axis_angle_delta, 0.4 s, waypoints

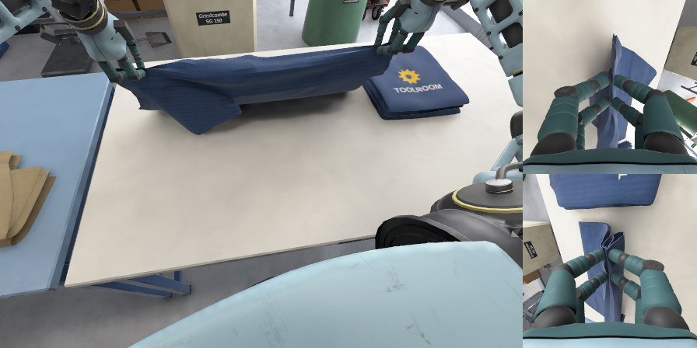R 496 -528 232, 36 -10 -93, -90 23 -38, 2, tips 18 -12 129, 19 6 128, -19 8 128, -19 -10 130. L 649 49 230, 36 -10 -93, 90 -23 37, 2, tips 19 11 129, 19 -7 128, -19 -8 129, -19 9 129. Base. Camera 117 -30 542, 47 -21 -86, -40 -92 0

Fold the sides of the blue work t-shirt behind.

right position: 2.1 -0.6 2.9; rotation: -0.31 -0.95 0.01 3.8; gripper: 0.0; thumb: 0.0 2.4 -1.4; index: 0.0 -3.2 -2.3; middle: 0.0 -3.3 -2.5; ring: 0.0 3.6 -2.6
left position: 2.2 -0.5 2.8; rotation: -0.22 -0.98 -0.01 3.9; gripper: 0.0; thumb: 0.0 -2.3 -1.4; index: 0.0 3.3 -2.4; middle: 0.0 3.3 -2.5; ring: 0.0 -3.5 -2.6
